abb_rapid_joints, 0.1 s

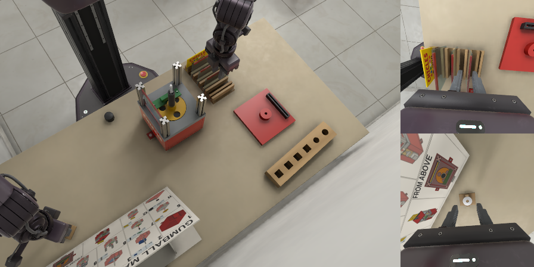R joints 94 55 -126 70 -59 13 -14, 514 -455 868, 0 0 -100, -85 -53 0, 44. L joints 98 47 -123 111 -63 -4 -122, 417 212 896, 0 0 -100, 100 -5 0, 23. Torso joints 789. Base. Camera 767 -237 1783, -23 27 -93, 64 77 7
T_ROB_R: MoveAbsJ [93.7,55.4,-126.0,69.9,-59.0,12.6,-14.4], vmax, fine, tool0;
T_ROB_R: g_MoveTo 44.3;
T_ROB_L: MoveAbsJ [98.4,47.3,-122.7,111.3,-63.0,-4.2,-121.8], vmax, fine, tool0;
T_ROB_L: g_MoveTo 22.7;
Set_torso [789.2];
Set_base [0.0,0.0,0.0];

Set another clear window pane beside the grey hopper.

T_ROB_L: g_MoveTo 0.0;
